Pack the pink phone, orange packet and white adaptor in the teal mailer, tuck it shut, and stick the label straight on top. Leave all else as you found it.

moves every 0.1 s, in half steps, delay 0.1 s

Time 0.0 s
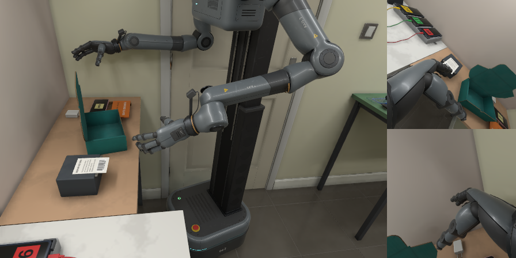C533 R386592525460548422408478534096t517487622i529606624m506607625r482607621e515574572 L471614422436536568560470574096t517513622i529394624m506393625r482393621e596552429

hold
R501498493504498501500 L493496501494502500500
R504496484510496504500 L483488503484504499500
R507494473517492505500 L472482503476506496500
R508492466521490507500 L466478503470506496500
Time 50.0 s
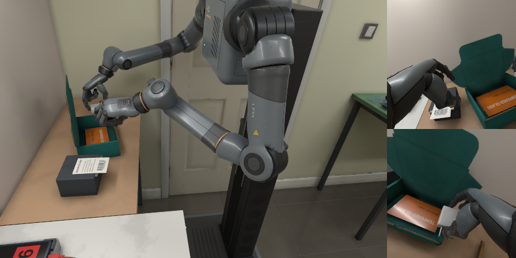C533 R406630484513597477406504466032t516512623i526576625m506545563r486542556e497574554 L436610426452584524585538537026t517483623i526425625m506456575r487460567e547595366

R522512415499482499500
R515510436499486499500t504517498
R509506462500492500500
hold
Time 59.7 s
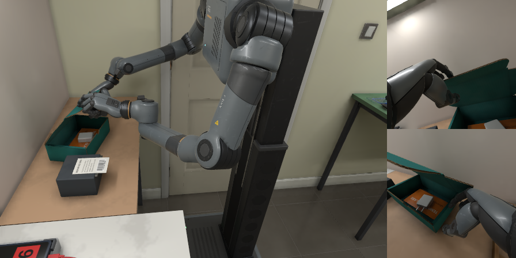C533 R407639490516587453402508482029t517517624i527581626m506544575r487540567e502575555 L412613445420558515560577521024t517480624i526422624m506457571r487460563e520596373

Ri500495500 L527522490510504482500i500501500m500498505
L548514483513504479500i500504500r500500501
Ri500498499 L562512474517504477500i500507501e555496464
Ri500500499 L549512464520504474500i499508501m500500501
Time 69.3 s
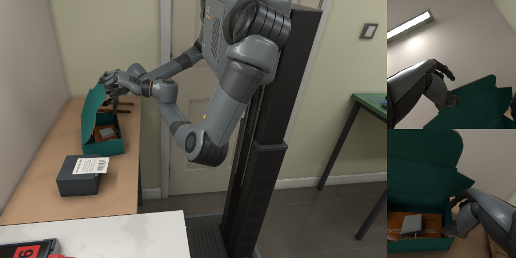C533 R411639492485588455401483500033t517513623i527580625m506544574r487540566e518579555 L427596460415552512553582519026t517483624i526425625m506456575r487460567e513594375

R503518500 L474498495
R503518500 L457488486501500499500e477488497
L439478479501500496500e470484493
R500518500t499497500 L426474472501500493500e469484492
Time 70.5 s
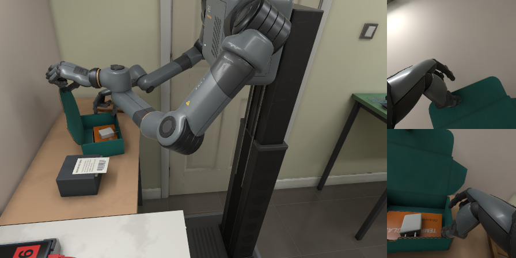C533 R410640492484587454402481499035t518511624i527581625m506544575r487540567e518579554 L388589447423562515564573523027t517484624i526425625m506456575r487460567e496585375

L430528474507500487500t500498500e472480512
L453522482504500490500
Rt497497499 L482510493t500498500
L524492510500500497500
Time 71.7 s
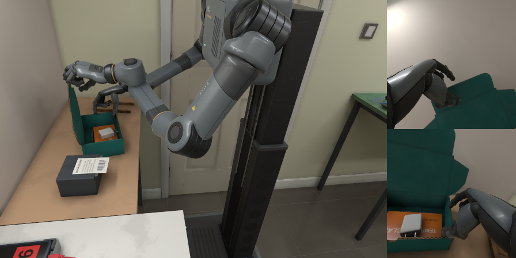C533 R410640491484587454402482500035t517511623i527582625m506544575r487540567e518579554 L405590453430569518571565526025t516482624i526425625m506456575r487460567e503589375

hold
Rt496496500
hold
hold
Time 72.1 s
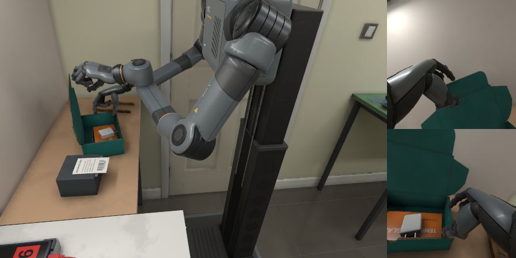C533 R410640491484587454402482500036t517511624i527582625m506544575r487540567e518579554 L409591454430569518571565526025t516482624i526425625m506456575r487460567e504590376

hold
L496502501
L493504501
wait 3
Rt497497500 L486500494t500495500i499505500
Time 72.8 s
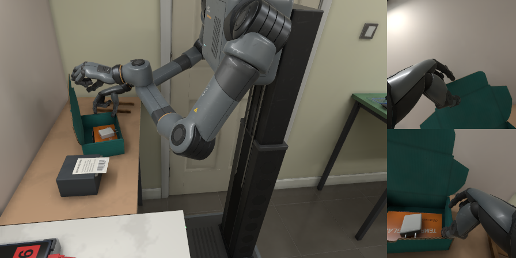C533 R410640491484587454402482500036t517511624i527582625m506544575r487540567e518579554 L408591455430569518571565526025t516482624i526425625m506456575r487460567e504590376

L476498488500498497500
L464496482501498496500t500495500i499505500
Rt497497499 L462496482501498496500t500496500i499505500
L463498483501500496500t500496500i499505500
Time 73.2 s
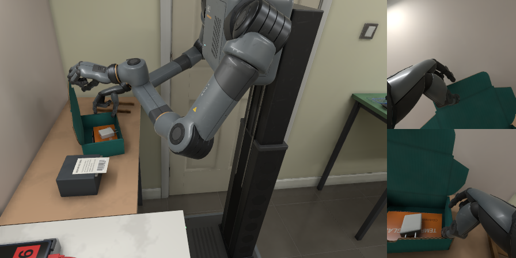C533 R410640491484587454402482500036t517511624i527582625m506544575r487540567e518579554 L404590452431570518572564527019t516478624i526430625m506456575r487460567e503589376

L472502486501500496500t500496500i499505500
L482508490501498496500t500495500i499505500
L491514497503500494500t500495500i499505500
L499516501503500494500t500495500i499505500
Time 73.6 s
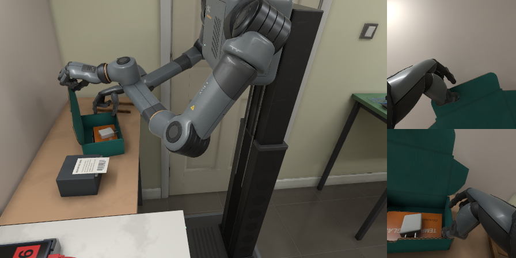C533 R410640491484587454402482500035t517511623i527582625m506544575r487540567e518579554 L399590449433572518574561528011t516473624i525436625m506456575r487460567e501588376

L501516501501500496500t500495500i499506500
L501512501501500496500t500495500i499506500
L501508501t500495500i499506500
L500506503t500495500i499506500
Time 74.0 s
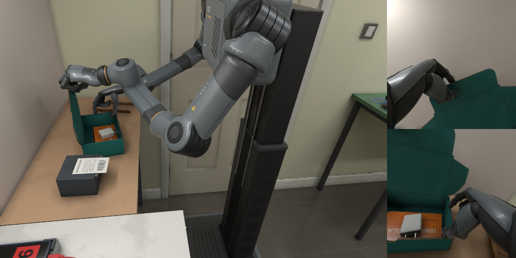C533 R410640491484587454402482500035t517511623i527582625m506544575r487540567e518579554 L399593450436574519576558529001t517467624i524443625m506456575r487460567e502589376

L500508503t500495500i500501499
Rt497496500 L501510501499500501500t501496499i500508497e500498494
Ri500500501 L503510503497500506500t502489496i499515494m500500497r500500498
L506512503493500516500t502483493i498521491r500500497
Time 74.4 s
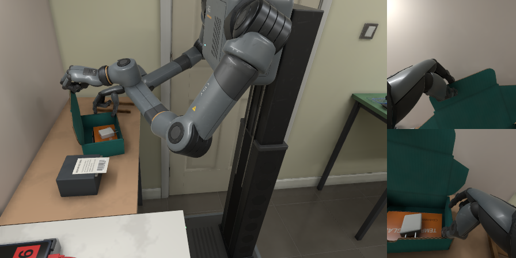C533 R410640491484587454402482500035t517511623i527582625m506544575r487540567e518579554 L400594450435574519576559529000t516464624i524444626m506456575r487460566e502589376

L511512506490500527500t502481492i498521490m500500497r500500497
L514514506488500533500m500500497r500500497
L514512506486500534500m500500497r500500497
L511514506485500536500m500500497r500500497e493494490
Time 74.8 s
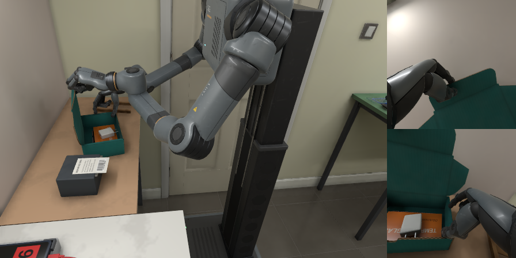C533 R410640491484587454402482500035t517511624i527582626m506544575r487540567e518580554 L403594451424563514564572525000t517463623i524447625m506456571r487460563e503589375

L510514504485500536500m500500497r500500497
Rt498496500i500500499 L509514503485500536500
L507516504485500536500m500500497r500499498
L506514503488502530500
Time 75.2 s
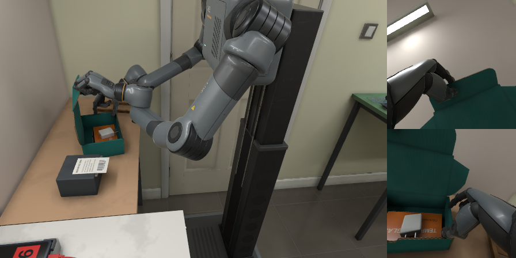C533 R410640491484587454402482500036t517511624i527582625m506544575r487540567e518580554 L406596452410543509544588517000t517463623i524446625m506456567r487460559e502589374

L504510501490502524500m500500497r500499498
R504516501503500497500 L500506500
hold
Lm500499499r500499499
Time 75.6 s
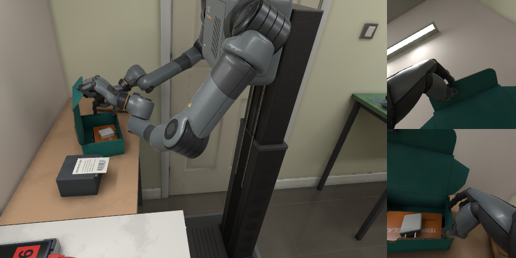C533 R410641491484588454402482500036t517511624i527582624m506544575r487540567e518579554 L407597453404528507529595511000t517463623i524447625m506456564r487458557e500588375

Ri500498501
Rt497497499 L497504500t501486495i499515494r500499500
L503510503500500497500t500495498i499505498m500501500r500500501
L511518506503500491500t500501500i500499500r500501501
Ri500498500 L517528508504500484500t500502500r500501500
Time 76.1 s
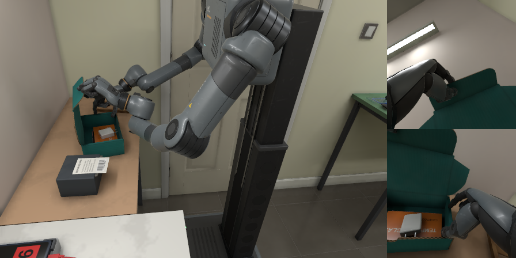C533 R411640491484588454402482500035t517512623i527582625m506544575r487540567e518580554 L408598453405530507530595512000t517462623i524445625m506455563r486458557e501588375

L520536508507500479500t500504500i500500499
Rt497495500 L518540510510500476500t500504501i500501499
Ri500497500 L514544508510502476500t500506500i500498498m500500502r500501501
L511546506508502474500t500511501i501494498m500500506r500502504
